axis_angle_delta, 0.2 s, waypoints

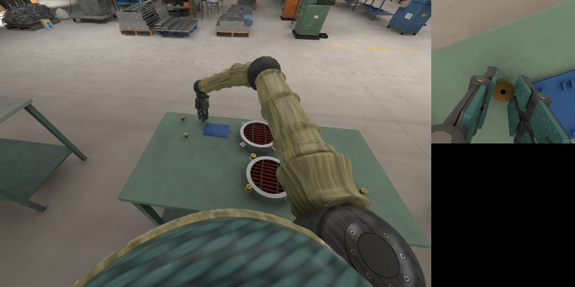R 961 -315 43, 0 0 -100, -93 -36 0, 24. Base. Camera 122 -33 777, 60 -27 -76, -41 -91 0

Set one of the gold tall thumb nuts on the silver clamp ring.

position: -1.2 0.2 2.1; gripper: 0.0
base: 0.0 0.0 0.0
